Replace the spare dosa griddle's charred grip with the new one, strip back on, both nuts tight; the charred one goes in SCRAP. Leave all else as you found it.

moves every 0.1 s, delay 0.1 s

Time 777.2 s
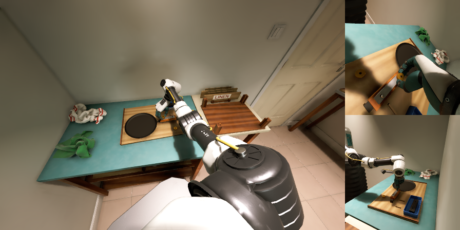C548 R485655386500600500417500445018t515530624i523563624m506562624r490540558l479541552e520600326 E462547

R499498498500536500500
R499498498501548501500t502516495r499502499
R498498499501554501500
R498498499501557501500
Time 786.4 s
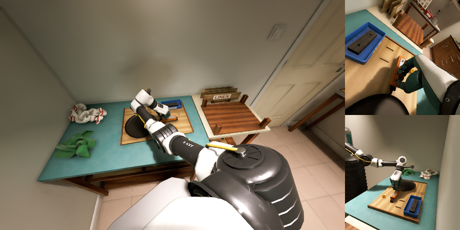C548 R486655386500600500600500505019t514527624i525561625m506561625r490543556l478542551e494604312 E462547

R500497499500494500500t500495500i500507500m500507500
R500497498500483500500t501494500i499509500m500509500r500500503l500499501
R500497498500471500500t501497500r500498506l501498505
R500498498500457500500t501500500i500503500r500499504l500498504
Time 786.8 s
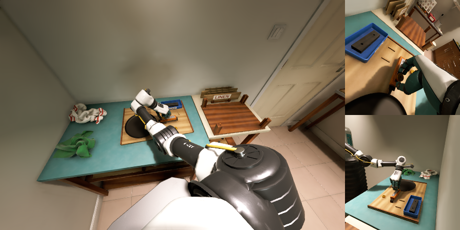C548 R486655386500600500597501524033t515522624i524570625m506569625r490543559l478541552e496609308 E462547

R500497499500447500500r500498505l501498504
R500498498501441500500m501500500r500499504l501498503
R500498499501439500500r500498503
R500498499501439500500r500500502l500500502
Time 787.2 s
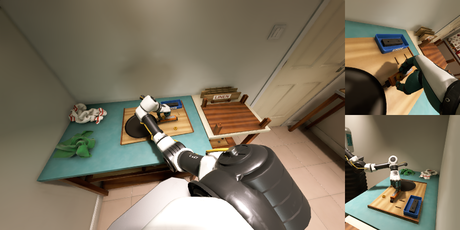C548 R485654386500600499556501583032t515523624i524570625m506570625r490540564l479538557e508623296 E462547

R499498499501439500500r500500502
R499498499500439500500i499500500
R499498499500439500500l500501501
R499498499500439500500
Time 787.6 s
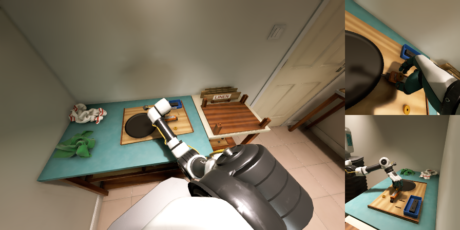C548 R485654387501600500480500598032t515523624i524570625m507570625r490540566l479538559e525627294 E462547

R499498499500439501500
R499499499500441501500
R499498499499442501500
R500498499499442500500
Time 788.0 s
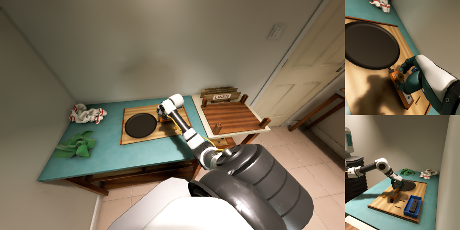C548 R484655386501600501416500555032t515523624i523570625m507570625r490540566l479539559e539622304 E462547

R499497500499442501500
R499498500499444501500
R499498499499445501500
R499498498499451500500t500502500
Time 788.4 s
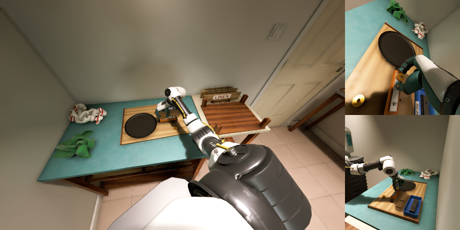C548 R484655387501600500400501493032t515523624i523570625m507570625r490540566l479539559e536614315 E462547

R499498498500459500500t500507499i500497500m500497500r500500498l500500499
R500498498500471500500t500502500i500499500m500499500r499500500l501500500
Rt500507498i500496499m500496499r500500498l500500499
Rt500501500i500499500m500499500r500500501l500500501
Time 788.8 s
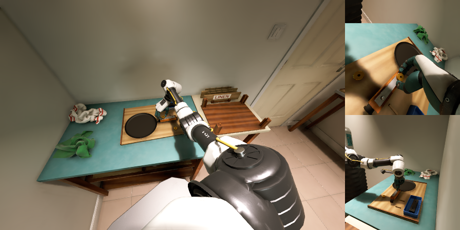C548 R485655386500600500415500447027t515526624i523569625m507569625r490540565l479539559e522601325 E462547

Rt500507499i500497500m500497500r500500498l500500499
R500498498500500500500t501510498i500496499m499496499r500500497l501501497
Rt501513497i499495499m499495498l501501497
Ri499496499r500500497l501501498
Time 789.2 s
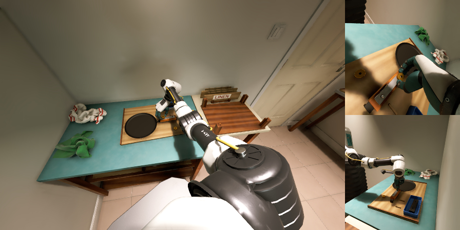C548 R485655386500600500416500445020t515530623i523565624m506565624r490540563l479540557e521600326 E462547

Rt502513496i499495499m500495499r500500497l500500498
Rt502513496i500494499l500500498
Rr500500497l500500498
Rt502514497r500501497l500501498
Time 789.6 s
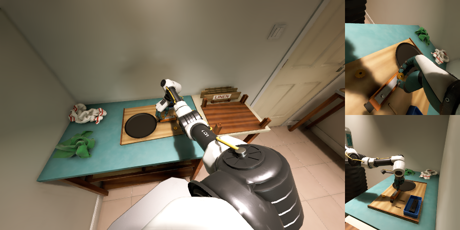C548 R485655386500600500416500445018t515531623i523564625m506563624r490540560l479540554e520599326 E462547

Rt502514496l500501498
Rr500501498l500501498
R498498497500503500500r500501498
R498498498500514500500
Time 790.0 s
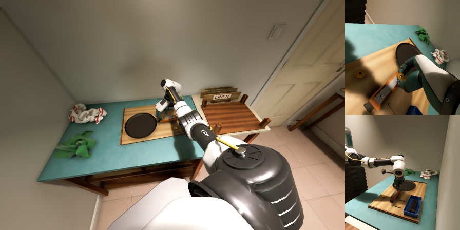C548 R485655386500600500416500446018t515530624i524563625m506563624r490541557l478541551e521600326 E462547

R499498498500527500500r499501499
R499498498501541500500r499501499
R499498498501550500500
R499498498501555501500r500501500
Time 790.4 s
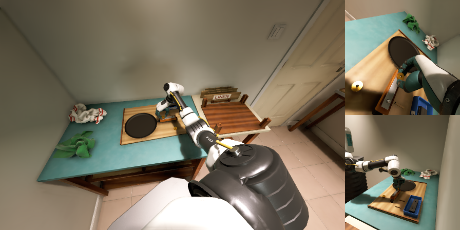C548 R485655387501600500401501490017t515531624i524563625m506563624r490542556l478541551e533611317 E462547

R498498498500557501500
R498498498500558501500
R498498499500558501500
R499498499501559500500
